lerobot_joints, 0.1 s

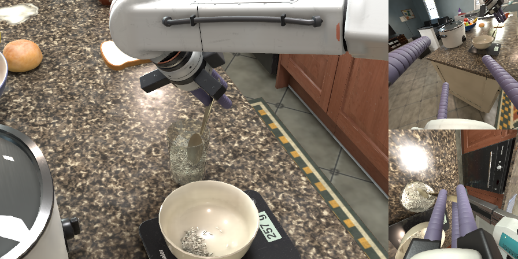R joints 114 9 -49 49 51 -119 46, 576 -592 160, -57 -18 -81, -56 -63 53, 24. L joints 102 61 74 127 -1 12 87, 610 32 228, 57 -81 -12, -82 -57 0, 116. Torso joints 732. Camera 902 75 735, -29 -69 -66, -92 38 1
{"right_j1.pos": 114.3, "right_j2.pos": 8.9, "right_j3.pos": -49.0, "right_j4.pos": 48.9, "right_j5.pos": 51.4, "right_j6.pos": -119.1, "right_j7.pos": 45.8, "right_grip.pos": 21, "left_j1.pos": 101.7, "left_j2.pos": 60.9, "left_j3.pos": 74.3, "left_j4.pos": 127.1, "left_j5.pos": -1.4, "left_j6.pos": 11.8, "left_j7.pos": 87.3, "left_grip.pos": 100, "t1.pos": 732.5}

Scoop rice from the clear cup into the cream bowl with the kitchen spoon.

{"right_j1.pos": 116.6, "right_j2.pos": 7.4, "right_j3.pos": -49.5, "right_j4.pos": 55.5, "right_j5.pos": 49.8, "right_j6.pos": -110.3, "right_j7.pos": 40.0, "right_grip.pos": 0, "left_j1.pos": 101.6, "left_j2.pos": 61.1, "left_j3.pos": 74.4, "left_j4.pos": 127.3, "left_j5.pos": -1.5, "left_j6.pos": 11.8, "left_j7.pos": 87.3, "left_grip.pos": 100, "t1.pos": 732.7}
